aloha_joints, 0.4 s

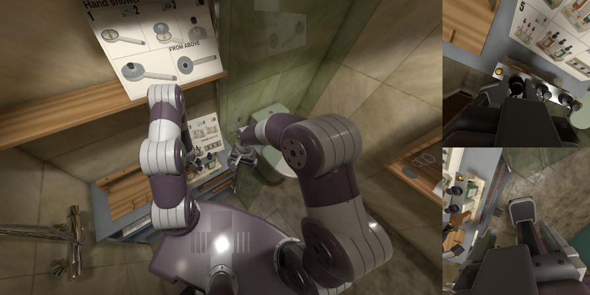R joints -40 18 24 100 0 38 40, 346 55 353, 0 0 -100, 0 -100 0, 94. L joints 24 35 26 123 35 -22 7, 326 361 214, 12 29 -95, 91 -41 0, 32. Torso joints 919. Base. Camera 11 27 965, 54 20 -82, 35 -94 0
[0.425, 0.606, 0.457, 2.154, 0.604, -0.377, 0.124, 0.34, -0.706, 0.314, 0.410, 1.753, -0.001, 0.664, 0.707, 1.00, 0.919, 0.000, 0.000, 0.000]

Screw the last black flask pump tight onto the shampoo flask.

[0.376, 0.703, 0.418, 2.099, 0.866, -0.366, 0.192, 0.23, -0.707, 0.314, 0.410, 1.754, -0.001, 0.664, 0.707, 1.00, 0.919, 0.000, 0.000, 0.000]
